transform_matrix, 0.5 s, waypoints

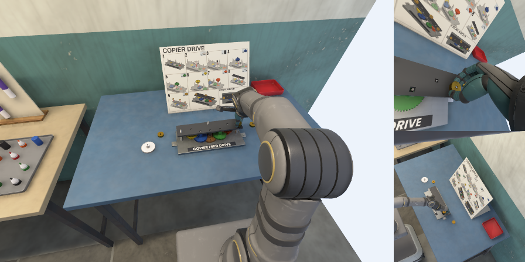R 505 -107 74, -1 1 -100, 85 -53 -1, 19, tips 15 23 104, 20 55 105, 5 55 105. Base. Head -9 47. Camera 19 146 574, 68 -11 -73, -16 -99 0
matrix: 0.532 0.847 -0.012 0.505 0.847 -0.532 0.008 -0.107 0.000 -0.014 -1.000 0.074; gripper: 0.019; thumb: 0.015 0.023 0.104; index: 0.020 0.055 0.105; middle: 0.005 0.055 0.105
base: 0.000 0.000 0.000
head: -0.161 0.814

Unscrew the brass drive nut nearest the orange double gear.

matrix: -0.397 0.918 -0.002 0.505 0.918 0.397 0.004 -0.108 0.005 0.000 -1.000 0.076; gripper: 0.005; thumb: 0.012 0.038 0.099; index: 0.019 0.048 0.103; middle: 0.005 0.046 0.102
